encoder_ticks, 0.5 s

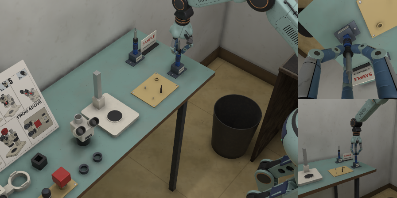R joints 11 42 75 2 56 -26, 583 -113 924, 1 0 -100, 97 25 1, 15, tips 0 -14 146, 15 8 146, -13 8 146. Torso joints 278. Camera 82 1291 2156, 28 -63 -72, -90 -44 3
2170,2525,2897,2069,2681,1749,15,0,-14,146,15,8,146,-13,8,146,278

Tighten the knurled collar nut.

2171,2526,2895,2070,2684,2428,0,0,-1,140,-2,-1,136,3,-2,136,278
